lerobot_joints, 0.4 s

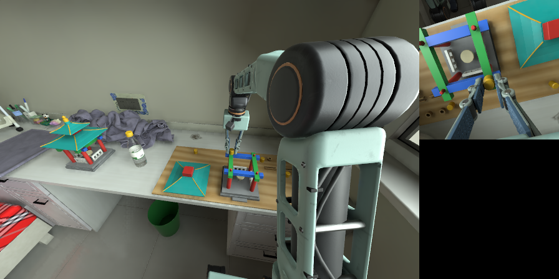R joints -23 19 -11 91 4 70 11, 503 122 174, 0 0 -100, -1 100 0, 23. Torso joints 217. Base. Camera 6 148 589, 79 12 -59, 15 -99 0
{"j1.pos": -23.3, "j2.pos": 19.2, "j3.pos": -11.4, "j4.pos": 91.2, "j5.pos": 4.1, "j6.pos": 70.2, "j7.pos": 10.8, "grip.pos": 16, "t1.pos": 217.4, "forward.pos": 0.0, "left.pos": 0.0, "turn_left.pos": 0.0}

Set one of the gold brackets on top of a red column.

{"j1.pos": -23.3, "j2.pos": 19.5, "j3.pos": -11.3, "j4.pos": 92.2, "j5.pos": 4.0, "j6.pos": 68.8, "j7.pos": 10.9, "grip.pos": 0, "t1.pos": 217.0, "forward.pos": -0.1, "left.pos": 0.2, "turn_left.pos": 0.0}
